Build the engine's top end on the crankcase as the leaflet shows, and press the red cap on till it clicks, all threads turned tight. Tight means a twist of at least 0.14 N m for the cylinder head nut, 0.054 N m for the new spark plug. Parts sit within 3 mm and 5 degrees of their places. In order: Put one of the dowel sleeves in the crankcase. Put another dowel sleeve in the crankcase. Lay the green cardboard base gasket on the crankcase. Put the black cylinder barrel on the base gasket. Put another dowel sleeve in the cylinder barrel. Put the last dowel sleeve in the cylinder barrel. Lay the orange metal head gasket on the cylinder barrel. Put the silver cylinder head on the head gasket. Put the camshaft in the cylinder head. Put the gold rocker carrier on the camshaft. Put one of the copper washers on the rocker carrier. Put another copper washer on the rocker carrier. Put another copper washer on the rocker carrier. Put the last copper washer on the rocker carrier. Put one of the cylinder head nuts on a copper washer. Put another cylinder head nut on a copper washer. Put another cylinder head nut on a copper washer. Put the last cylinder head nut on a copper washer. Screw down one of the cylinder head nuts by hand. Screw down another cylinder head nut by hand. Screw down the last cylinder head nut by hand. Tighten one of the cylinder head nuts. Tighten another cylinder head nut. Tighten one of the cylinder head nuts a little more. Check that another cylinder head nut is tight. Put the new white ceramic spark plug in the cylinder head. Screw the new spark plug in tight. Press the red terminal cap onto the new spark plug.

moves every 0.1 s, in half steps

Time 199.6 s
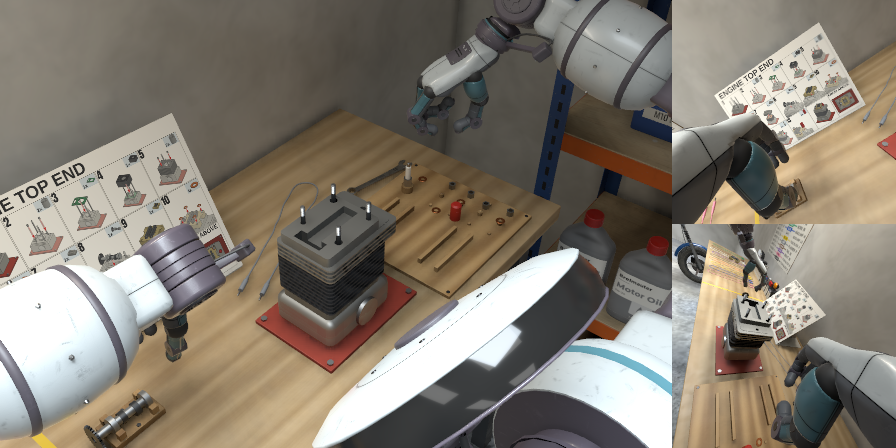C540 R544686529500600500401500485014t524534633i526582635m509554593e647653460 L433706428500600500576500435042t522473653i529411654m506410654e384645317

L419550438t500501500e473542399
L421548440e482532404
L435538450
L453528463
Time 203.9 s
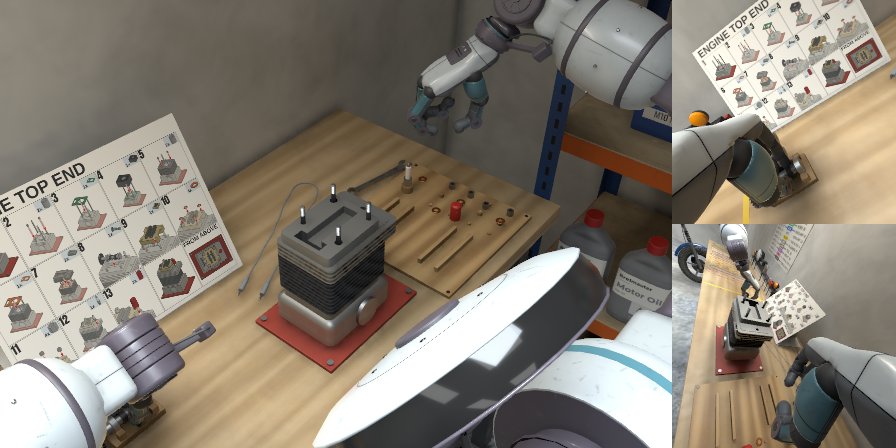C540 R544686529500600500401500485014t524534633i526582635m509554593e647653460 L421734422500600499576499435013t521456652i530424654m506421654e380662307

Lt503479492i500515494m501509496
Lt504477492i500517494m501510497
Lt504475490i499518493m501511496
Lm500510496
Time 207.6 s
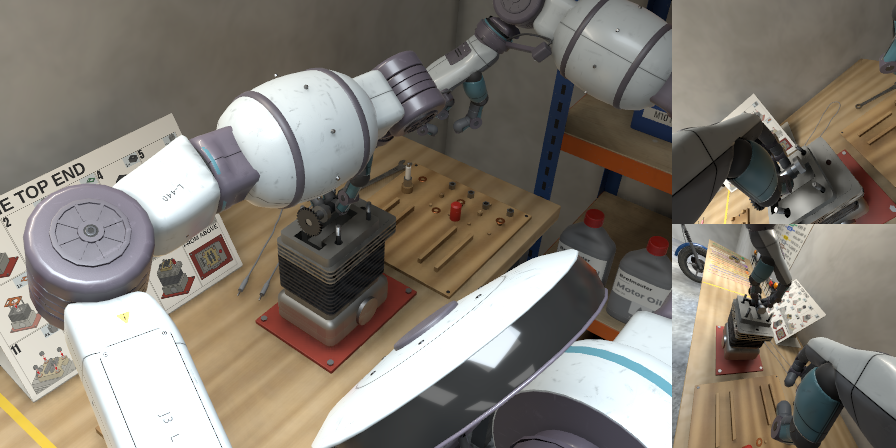C540 R544686529500600500401500485014t524534633i526582635m509554593e647653460 L497682479492599490577499436011t522455652i529425654m506423654e440625385

hold
hold
hold
hold
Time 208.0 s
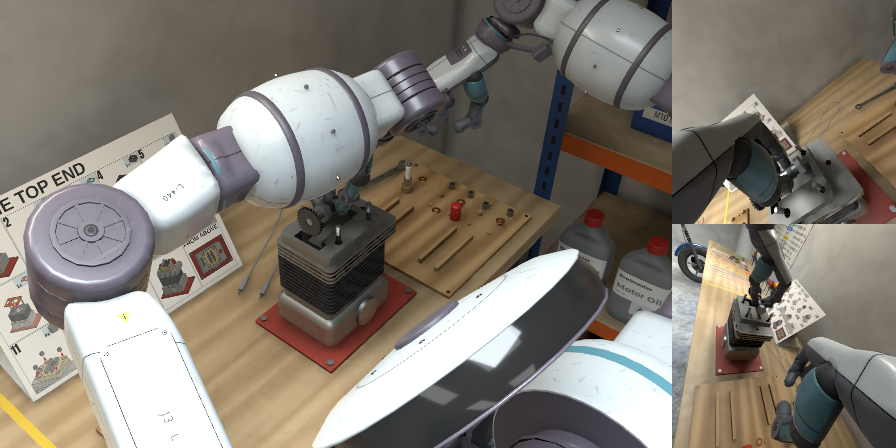C540 R544686529500600500401500485014t524534633i526582635m509554593e647653460 L497682479492599490577499436011t522455652i529425654m506423654e440625385

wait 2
L500506500498504502500
L500512498496506503500
L500514498496506503500
L500512500498506502500
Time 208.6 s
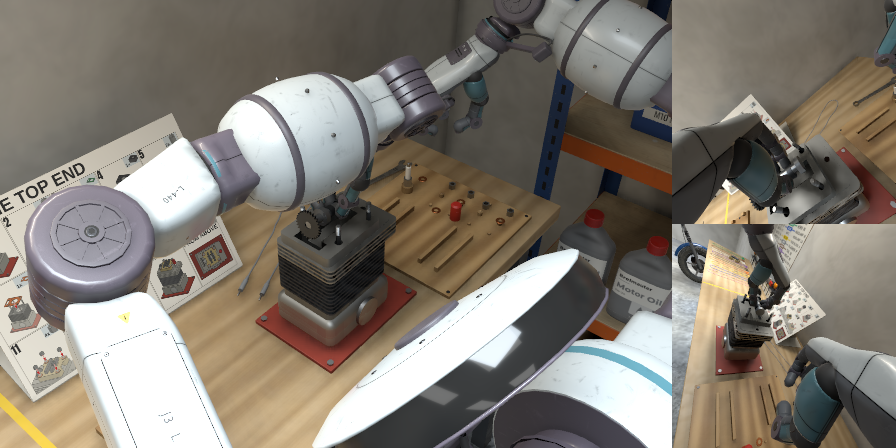C540 R544686529500600500401500485014t524534633i526582635m509554593e647653460 L496684479491599488575499433011t522455652i529425654m506423654e439626386

L500508500
hold
hold
hold
L500500500
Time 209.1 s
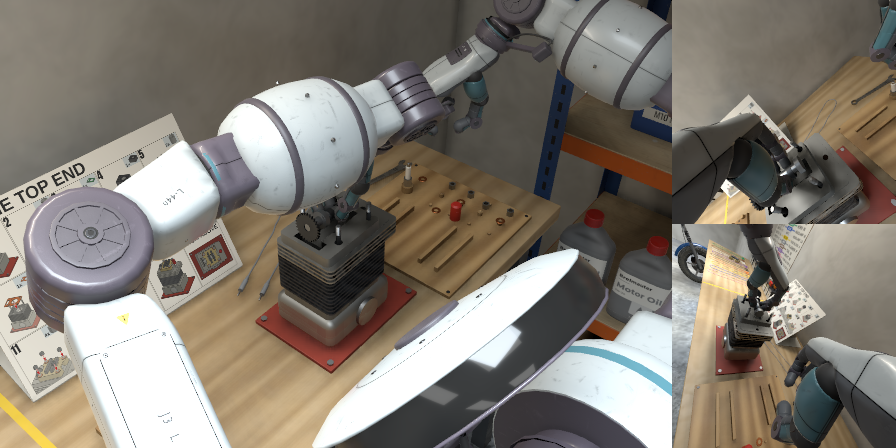C540 R544686529500600500401500485014t524534633i526582635m509554593e647653460 L496686479490599488573499432011t522455652i529425654m506423654e439626386

L500504500
L500506500
L500506500
L500506500
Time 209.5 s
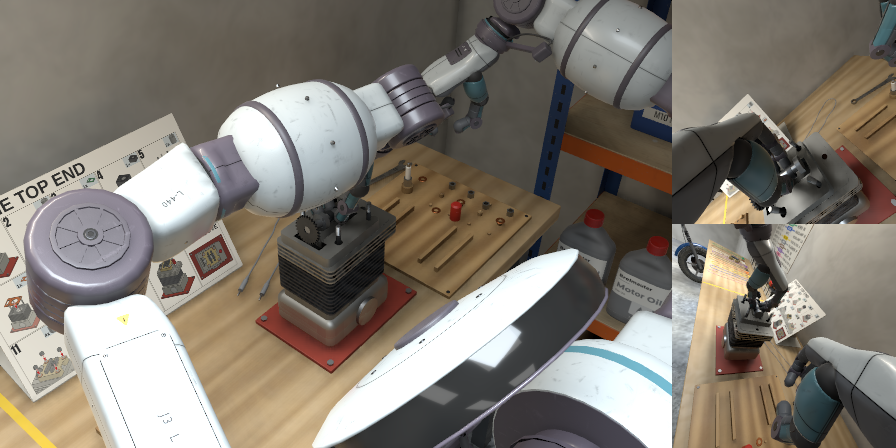C540 R544686529500600500401500485014t524534633i526582635m509554593e647653460 L496687479490599488573499432011t522455652i529425654m506423654e439627386

L500506500
L500506500
L500498500
hold
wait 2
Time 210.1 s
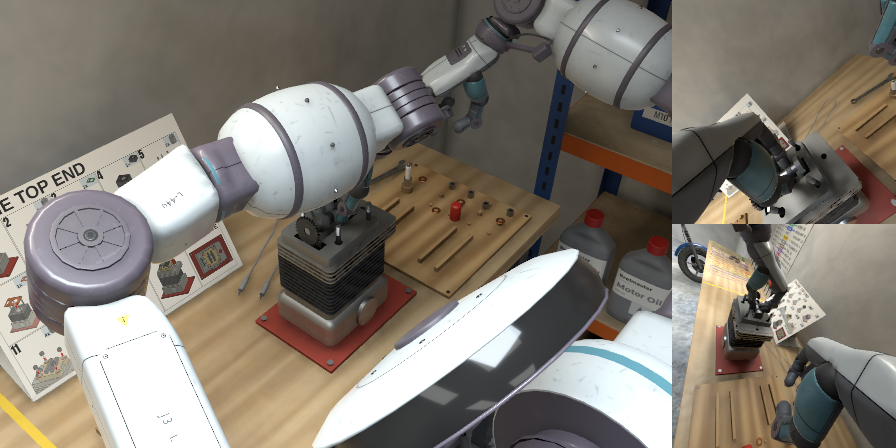C540 R544686529500600500401500485014t524534633i526582635m509554593e647653460 L496687479490599488573499432011t522455652i529425654m506423654e439628386

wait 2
Lt503477491m500508497
L500500500t502489496i500509497m500504498
Lt501500500i500499500m501500500
Lt500501500m500499500
Li500499500
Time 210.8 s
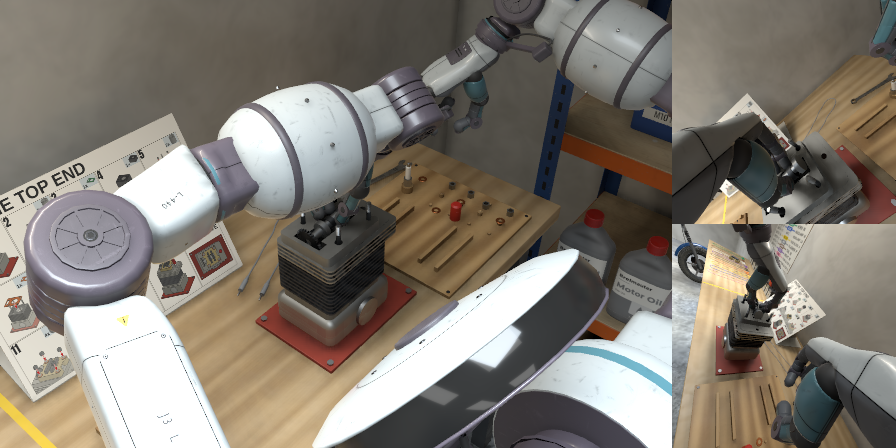C540 R544686529500600500401500485014t524534633i526582635m509554593e647653460 L496687479490599488573500432012t522456652i529424654m506423654e439628386

Lt500502500i500498500m500498500
Lt500508501i500494501m500494501
Lt500512501i500490501m500491501
Lt500511501i501491501
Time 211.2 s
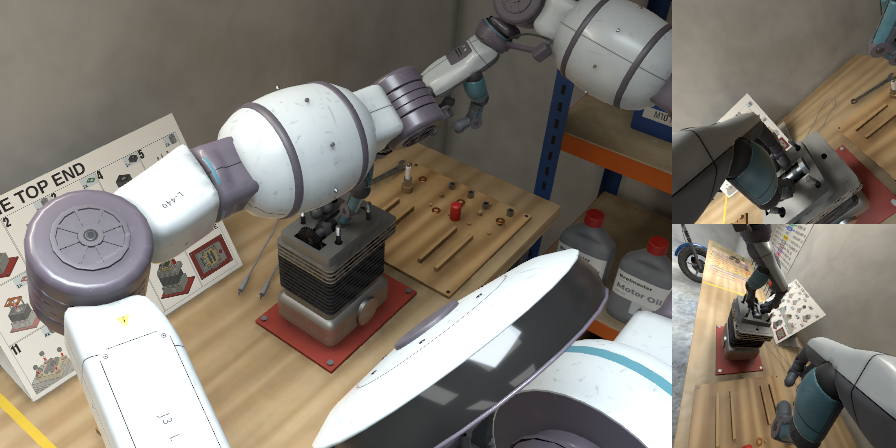C540 R544686529500600500401500485014t524534633i526582635m509554593e647653460 L496687479490599488573500432024t522463653i529419654m506417655e439628386

Li501492500m500497500
Li501494500
L500502500
hold
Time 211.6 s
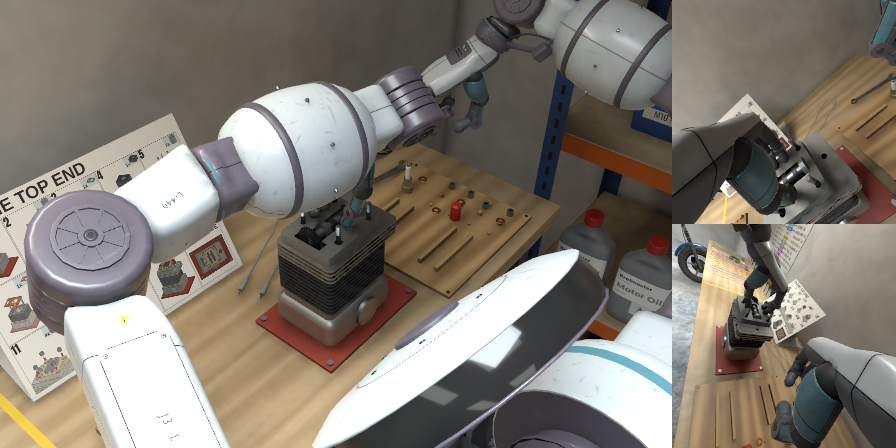C540 R544686529500600500401500485014t524534633i526582635m509554593e647653460 L496687479490599488573500432037t522470653i530412654m506414655e439628386

Lt500501500
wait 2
L500496500t500502500i500498501m500499500
L500474500t500505500i500494501m500495500
L497448496t500508500i500492500m500492500
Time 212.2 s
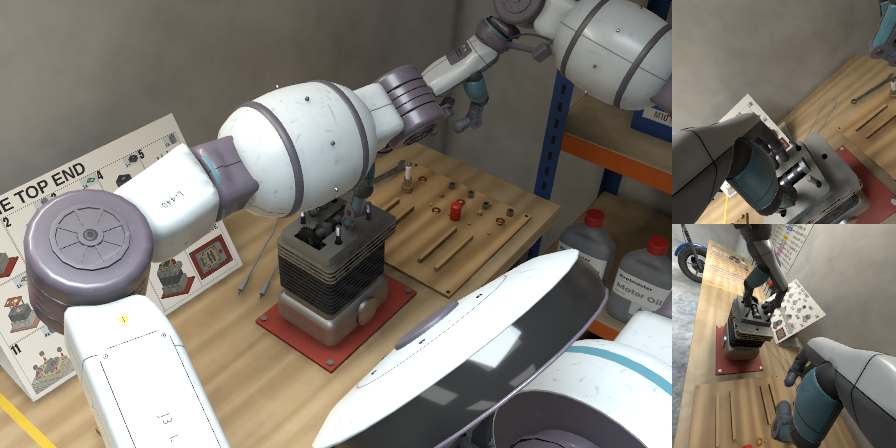C540 R544686529500600500401500485014t524534633i526582635m509554593e647653460 L496686479490599488573499432041t521472653i530409655m506412655e439627386

L480438479t500510500i500492499m500490500
L458446456500502500500t500511500i500492499m500489500e456472455
L435474436502504500500t500512500i500491500m500489500e429480437
L422500424t500512500i500490500m500489500e411498428
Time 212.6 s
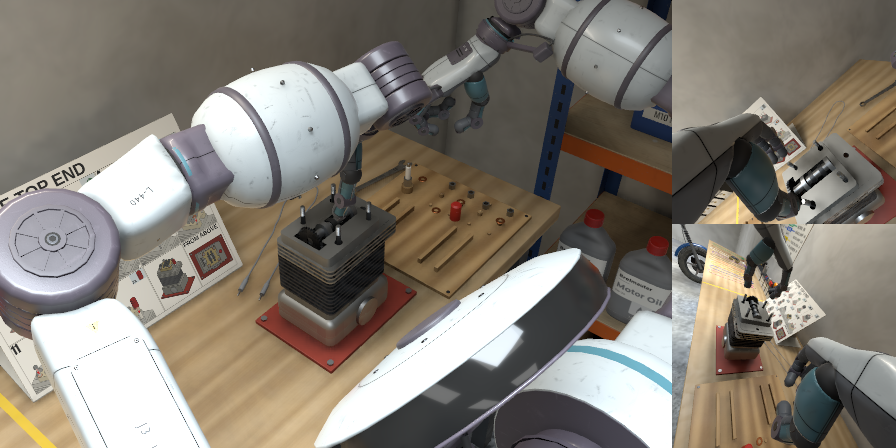C540 R545686529500600500401500485014t524534633i526582635m509554593e647653460 L489675471490599489572500431066t521484653i530398654m506399655e431622377

L418518418500502498500t500512500i500489500m500489500e408510424
L418518420500502498500t500511500i500489500m500489500e412512419
L420518420500504498500t500511500i499489500m500489500e415514415
L420516420t500511500i499490500m500489500e420516412
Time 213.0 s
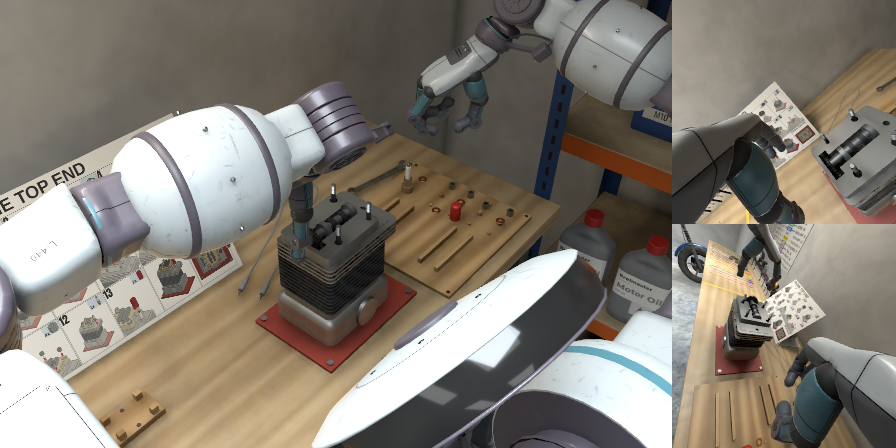C540 R544686529500600500401500485014t524534633i526582635m509554593e647653460 L472679455491599491571500429094t521499653i530384655m506385655e413624360

L419516418500504498500t500509500i500492500m500490500e426520409
L419518418e429520402
L420518420e435522401
L420518420498502500500t500501500e438526397
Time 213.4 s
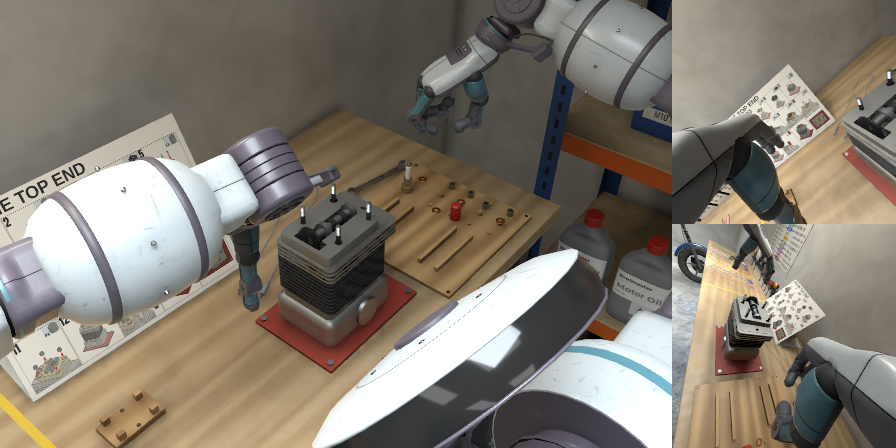C540 R544686529500600500401500485014t524534633i526582635m509554593e647653460 L456682437491599492569500428112t521508653i530376655m506376655e398628340

L420516420500504500500e443530390
L420516420500504500500e448528383
L419516418500504498500e456532380
L420514420e462536381
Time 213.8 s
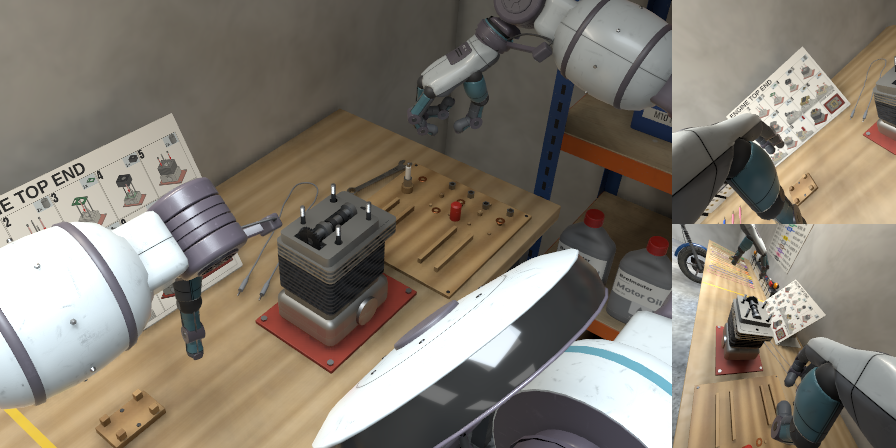C540 R544686529500600500401500485014t524534633i526582635m509554593e647653460 L440686421492599493567500426113t521509653i530376655m506375655e387635316

L420516420500502498500e467542376
L420518420500504500500e477540374
L420518420500504500500e485540371
L419516418e493540369
